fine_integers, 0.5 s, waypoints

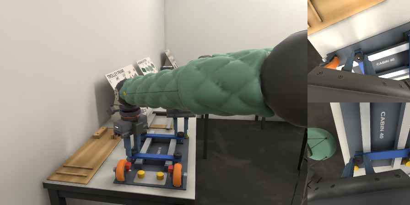R 699 74 852, 0 0 -100, 99 13 0, 27. L 852 236 850, 0 0 -100, -56 -83 0, 27. Base. Camera 645 860 1218, 19 -94 -29, -98 -19 -3
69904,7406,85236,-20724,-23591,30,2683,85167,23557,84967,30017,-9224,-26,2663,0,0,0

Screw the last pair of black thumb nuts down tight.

69910,7335,85284,-21002,-23342,49,4184,85177,23583,84983,29897,-9566,-70,4162,0,2,-2
